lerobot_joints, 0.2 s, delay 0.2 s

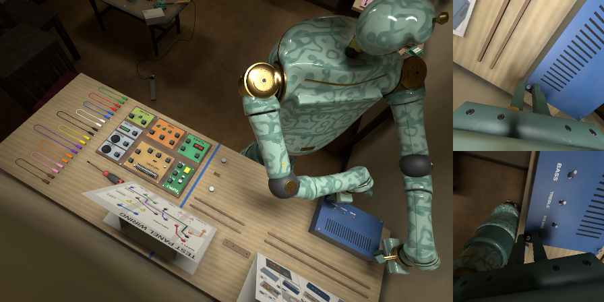R joints 62 -6 -97 85 90 -101 -133, 314 106 89, 0 1 -100, 98 -21 0, 16. L joints 57 16 -51 52 79 -104 132, 573 205 89, 0 -1 -100, -97 26 0, 16. Torso joints 396. Base. Camera 503 -465 1034, -42 16 -89, 17 98 10
{"right_j1.pos": 62.5, "right_j2.pos": -5.6, "right_j3.pos": -96.6, "right_j4.pos": 84.6, "right_j5.pos": 89.8, "right_j6.pos": -101.3, "right_j7.pos": -133.1, "right_grip.pos": 14, "left_j1.pos": 57.3, "left_j2.pos": 16.0, "left_j3.pos": -50.7, "left_j4.pos": 52.0, "left_j5.pos": 79.2, "left_j6.pos": -104.1, "left_j7.pos": 132.5, "left_grip.pos": 14, "t1.pos": 396.0, "forward.pos": 0.0, "left.pos": 0.0, "turn_left.pos": 0.0}

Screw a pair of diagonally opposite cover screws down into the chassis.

{"right_j1.pos": 62.6, "right_j2.pos": -5.6, "right_j3.pos": -96.6, "right_j4.pos": 84.7, "right_j5.pos": 90.1, "right_j6.pos": -101.5, "right_j7.pos": -133.2, "right_grip.pos": 0, "left_j1.pos": 57.4, "left_j2.pos": 15.7, "left_j3.pos": -50.7, "left_j4.pos": 51.5, "left_j5.pos": 79.2, "left_j6.pos": -104.2, "left_j7.pos": 132.6, "left_grip.pos": 0, "t1.pos": 396.0, "forward.pos": 0.0, "left.pos": -0.1, "turn_left.pos": 0.0}
